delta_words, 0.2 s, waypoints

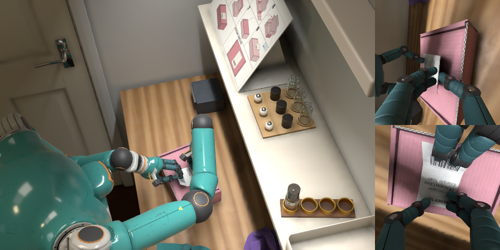R -49 1509 985, -8 99 -6, -61 0 79, 30, tips 0 -22 144, 12 26 147, -12 24 144. L -128 1492 950, 70 70 15, -65 71 -27, 1, tips 0 9 145, 12 -8 147, -12 -9 146. Base. Camera 1595, -5 79 62, 100 6 0

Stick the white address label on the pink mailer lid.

R right 3 down 14 near 5 tipnear 1 open 6t500495502i500500500m500502503 L left 1 down 1 tipnear 3 tipleft 6 open 19t500512500i500491500m500492500 B500500500
